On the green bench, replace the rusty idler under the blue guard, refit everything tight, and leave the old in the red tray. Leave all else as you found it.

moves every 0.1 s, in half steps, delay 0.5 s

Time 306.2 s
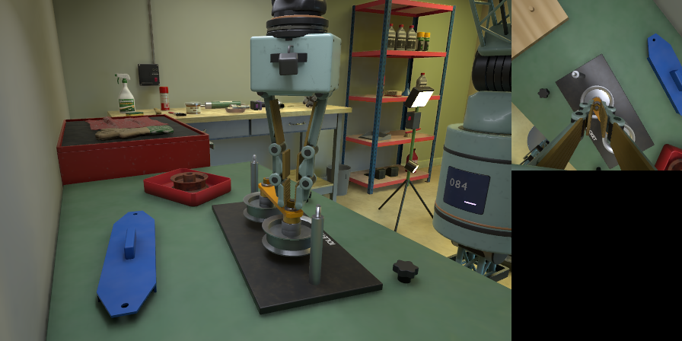C516 R516549383500600500408500538015e585383433

hold
R500490500
R500478500500500500509
R505458493499496502500
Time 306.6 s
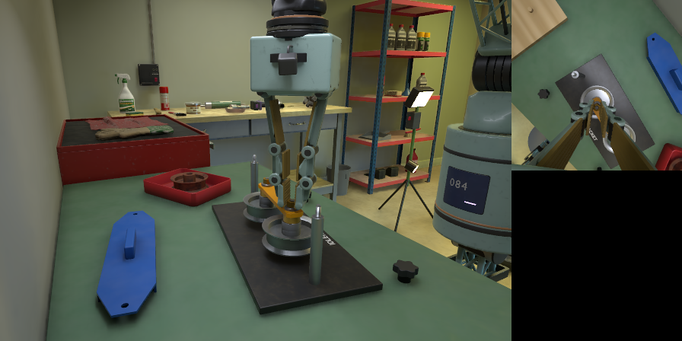C516 R516549383500600500408500540020e585383433

R514446482500492500500
R532444459500488500500
R548454435500484500500
R561472419501482498500
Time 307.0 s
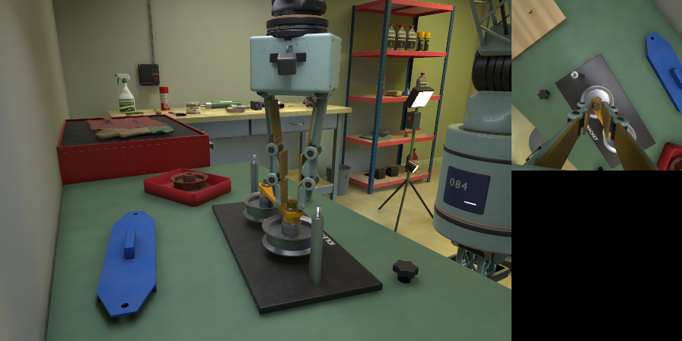C516 R516548383500600500409500541025e586383433

R565488414501482498500
R565498414501482498500
R568500413498480499500
R568502413498480499500
